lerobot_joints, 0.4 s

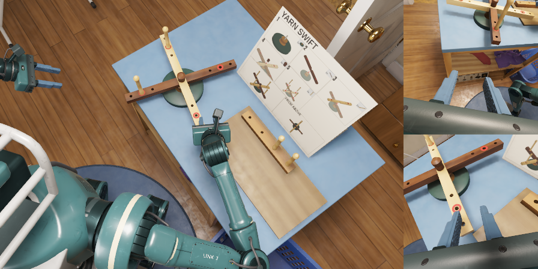R joints -6 66 4 130 -123 57 17, 450 -300 118, 69 27 -67, 36 -93 -1, 34. L joints 25 63 -17 119 -88 66 -26, 447 218 157, 37 -65 -67, -87 -49 -1, 45. Torso joints 307. Base. Camera 68 -382 1074, 32 9 -94, 27 -96 0
{"right_j1.pos": -5.8, "right_j2.pos": 66.1, "right_j3.pos": 3.7, "right_j4.pos": 130.1, "right_j5.pos": -122.7, "right_j6.pos": 56.9, "right_j7.pos": 17.2, "right_grip.pos": 30, "left_j1.pos": 24.7, "left_j2.pos": 63.4, "left_j3.pos": -17.0, "left_j4.pos": 119.2, "left_j5.pos": -87.5, "left_j6.pos": 65.5, "left_j7.pos": -25.6, "left_grip.pos": 41, "t1.pos": 307.1, "forward.pos": 0.0, "left.pos": 0.0, "turn_left.pos": 0.0}

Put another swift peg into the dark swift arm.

{"right_j1.pos": -24.9, "right_j2.pos": 59.3, "right_j3.pos": 26.0, "right_j4.pos": 128.6, "right_j5.pos": -128.7, "right_j6.pos": 60.2, "right_j7.pos": 20.5, "right_grip.pos": 30, "left_j1.pos": 24.7, "left_j2.pos": 63.3, "left_j3.pos": -17.1, "left_j4.pos": 119.3, "left_j5.pos": -87.6, "left_j6.pos": 65.5, "left_j7.pos": -25.6, "left_grip.pos": 41, "t1.pos": 307.5, "forward.pos": 0.0, "left.pos": 0.0, "turn_left.pos": 0.0}
